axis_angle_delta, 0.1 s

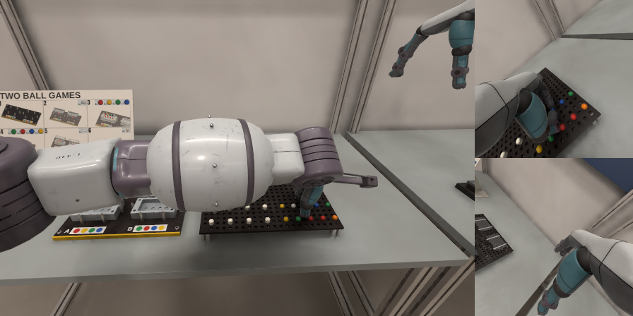R 602 -676 1138, 0 0 -100, 100 0 0, 119, tips 21 -14 152, 30 130 154, 6 130 155. L 591 -364 833, 1 -2 -100, -82 57 -2, 0, tips 24 -44 133, 27 -73 135, 9 -54 92. Base. Head -23 31. Camera 263 -35 1244, 79 -34 -52, -39 -92 0

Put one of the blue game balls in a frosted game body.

right position: 0.0 0.0 0.0; thumb: 0.0 0.0 0.0
left position: 0.0 0.0 0.5; thumb: 0.0 -0.3 -0.1; index: 0.0 0.1 -0.1; middle: 0.0 0.1 -0.4
